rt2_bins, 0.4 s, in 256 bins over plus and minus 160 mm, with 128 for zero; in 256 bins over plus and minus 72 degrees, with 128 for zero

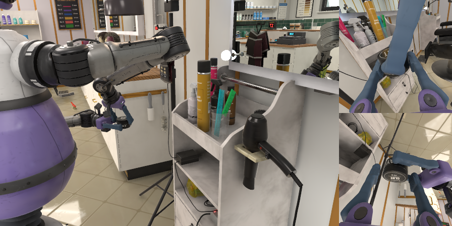R 434 -179 863, 47 -7 -88, 15 99 0, 72. L 440 -180 834, -14 -99 0, -99 14 0, 56. Camera -551 -704 1246, 91 28 -31, 29 -96 -3

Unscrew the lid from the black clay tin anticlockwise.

0 131 127 131 130 140 126 73 128 128 128 128 128 128 138
